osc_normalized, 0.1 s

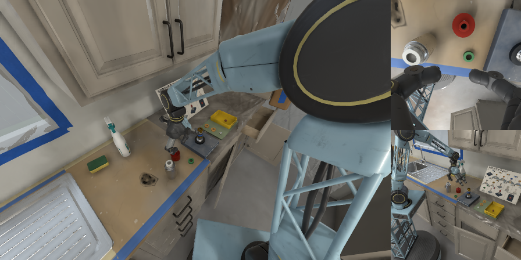R 460 371 1081, -1 1 -100, 91 -41 -1, 41, tips 0 -34 159, 30 125 157, 0 30 160, -30 123 159. Base. Head 10 44. Camera 21 217 1640, 71 12 -70, 17 -99 0

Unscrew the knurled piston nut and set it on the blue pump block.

[0.077, -0.045, -0.002, -0.010, 0.002, -0.291, 0.78, 0.000, 0.051, -0.025, 0.000, -0.023, 0.019, 0.000, -0.058, -0.033, 0.000, -0.025, 0.019, 0.000, 0.000, 0.000, 0.000, 0.000]
